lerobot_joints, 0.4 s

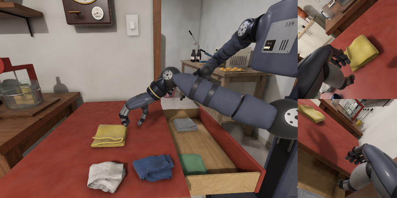R joints 7 59 -47 132 -13 -61 74, 449 -226 883, 37 0 -93, 93 2 37, 58, tips 15 10 124, 21 83 125, 4 83 126, -13 84 122, -27 85 109. L joints 41 10 -39 79 5 -68 36, 679 77 892, 16 0 -99, -99 4 -16, 31, tips 15 -27 123, 21 -72 125, 4 -74 125, -12 -73 121, -28 -74 109. Torso joints 733. Base. Camera 625 548 1161, -1 -94 -35, -100 2 -3
{"right_j1.pos": 7.5, "right_j2.pos": 59.1, "right_j3.pos": -46.5, "right_j4.pos": 132.3, "right_j5.pos": -12.9, "right_j6.pos": -61.2, "right_j7.pos": 74.0, "right_grip.pos": 60, "right_thumb_x.pos": 15.1, "right_thumb_y.pos": 10.3, "right_thumb_z.pos": 124.5, "right_index_x.pos": 21.1, "right_index_y.pos": 83.3, "right_index_z.pos": 125.1, "right_middle_x.pos": 4.0, "right_middle_y.pos": 83.3, "right_middle_z.pos": 125.5, "right_ring_x.pos": -12.7, "right_ring_y.pos": 83.9, "right_ring_z.pos": 121.6, "right_little_x.pos": -27.4, "right_little_y.pos": 85.5, "right_little_z.pos": 109.4, "left_j1.pos": 40.7, "left_j2.pos": 9.7, "left_j3.pos": -38.5, "left_j4.pos": 79.4, "left_j5.pos": 5.5, "left_j6.pos": -68.0, "left_j7.pos": 35.6, "left_grip.pos": 32, "left_thumb_x.pos": 15.4, "left_thumb_y.pos": -26.8, "left_thumb_z.pos": 123.3, "left_index_x.pos": 20.8, "left_index_y.pos": -71.5, "left_index_z.pos": 124.6, "left_middle_x.pos": 4.3, "left_middle_y.pos": -74.2, "left_middle_z.pos": 124.6, "left_ring_x.pos": -12.4, "left_ring_y.pos": -72.9, "left_ring_z.pos": 121.3, "left_little_x.pos": -28.0, "left_little_y.pos": -74.4, "left_little_z.pos": 109.4, "t1.pos": 733.1, "forward.pos": 0.0, "left.pos": 0.0, "turn_left.pos": 0.0}

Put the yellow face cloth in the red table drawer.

{"right_j1.pos": 7.5, "right_j2.pos": 59.1, "right_j3.pos": -46.5, "right_j4.pos": 132.3, "right_j5.pos": -12.9, "right_j6.pos": -61.2, "right_j7.pos": 74.0, "right_grip.pos": 60, "right_thumb_x.pos": 15.4, "right_thumb_y.pos": 10.3, "right_thumb_z.pos": 124.4, "right_index_x.pos": 21.1, "right_index_y.pos": 83.5, "right_index_z.pos": 125.1, "right_middle_x.pos": 4.1, "right_middle_y.pos": 82.9, "right_middle_z.pos": 125.5, "right_ring_x.pos": -12.6, "right_ring_y.pos": 84.3, "right_ring_z.pos": 121.6, "right_little_x.pos": -27.4, "right_little_y.pos": 85.4, "right_little_z.pos": 109.4, "left_j1.pos": 52.1, "left_j2.pos": 0.2, "left_j3.pos": -37.9, "left_j4.pos": 51.0, "left_j5.pos": 4.8, "left_j6.pos": -55.4, "left_j7.pos": 34.9, "left_grip.pos": 28, "left_thumb_x.pos": 15.6, "left_thumb_y.pos": -30.5, "left_thumb_z.pos": 122.9, "left_index_x.pos": 20.8, "left_index_y.pos": -67.3, "left_index_z.pos": 124.7, "left_middle_x.pos": 4.3, "left_middle_y.pos": -70.4, "left_middle_z.pos": 125.1, "left_ring_x.pos": -12.4, "left_ring_y.pos": -70.2, "left_ring_z.pos": 121.4, "left_little_x.pos": -28.0, "left_little_y.pos": -71.1, "left_little_z.pos": 109.4, "t1.pos": 733.2, "forward.pos": 0.1, "left.pos": 0.0, "turn_left.pos": 0.0}
